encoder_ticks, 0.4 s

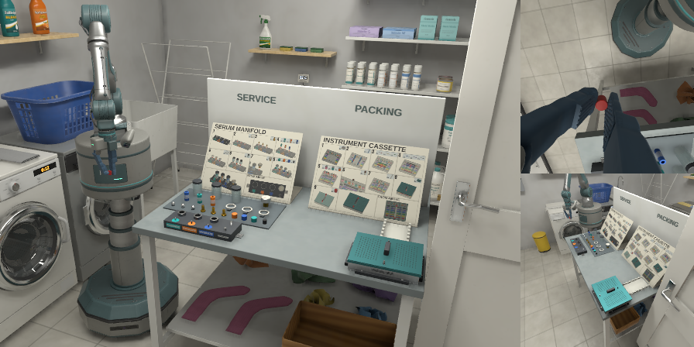R joints -8 20 132 0 27 -27, 416 54 138, 1 0 -100, -58 82 0, 15. Torso joints 267. Base. Camera 2113 381 786, -92 15 -37, 15 99 2
1957,2280,3553,2052,2350,1735,15,267,0,0,2048

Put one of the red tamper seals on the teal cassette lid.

1957,2280,3553,2052,2350,1735,12,267,98,-53,2091
